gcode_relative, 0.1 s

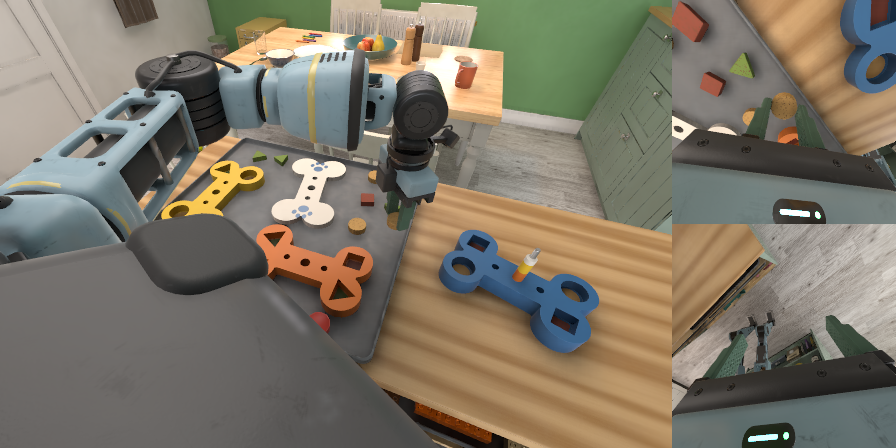R 383 -359 231, 1 0 -100, 0 -100 0, 110. L 519 269 70, 1 0 -100, -45 -89 0, 35. Base. Head 46 46. Camera 156 58 465, 49 50 -72, 72 -70 0

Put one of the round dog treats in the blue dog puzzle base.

T2 G91 G1 X0.3 Y-22.4 Z5.5 A-0.4 B0.2 C2.4 S32.7
